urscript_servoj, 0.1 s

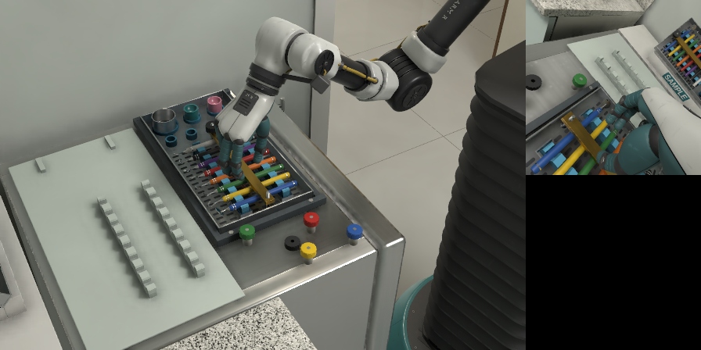R joints 27 16 104 20 -91 -4, 547 -295 76, 1 -1 -100, 99 16 1, 37, tips 15 21 125, 24 73 125, 6 73 125, -9 40 66, -22 39 59. Torso joints 344. Base. Camera 1115 472 901, -46 -59 -67, -78 63 -1
servoj([0.4726, 0.2775, 1.8161, 0.3533, -1.5833, -0.0676])
rq_move(156)
set_thumb([0.015, 0.021, 0.125])
set_index([0.024, 0.073, 0.125])
set_middle([0.006, 0.073, 0.125])
set_ring([-0.009, 0.040, 0.066])
set_little([-0.022, 0.039, 0.059])
set_torso([0.344])
set_base([0.000, 0.000, 0.0000])

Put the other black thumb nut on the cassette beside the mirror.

servoj([0.5274, 0.2395, 1.7658, 0.4658, -1.6224, -0.2643])
set_thumb([0.015, 0.020, 0.125])
set_little([-0.021, 0.039, 0.059])
set_base([0.000, 0.000, 0.0001])
